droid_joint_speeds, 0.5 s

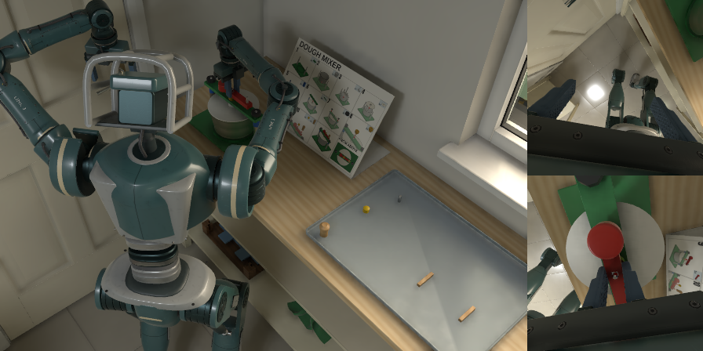R joints 94 12 -84 57 -90 98 -6, 578 -74 995, -1 0 -100, 78 -63 -1, 22. L joints 151 47 -119 108 132 -97 53, 357 218 1177, 0 0 -100, 0 -100 0, 110. Torso joints 368. Base. Camera -905 -449 2203, 68 13 -73, 17 -98 -1

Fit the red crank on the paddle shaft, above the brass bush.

[0.00, 0.00, 0.00, 0.00, 0.00, 0.00, 0.00, 0.69, 0.00, 0.00, 0.00, 0.00, 0.00, 0.00, 0.00, 0.00, 0.000, 0.000, 0.000, 0.000]
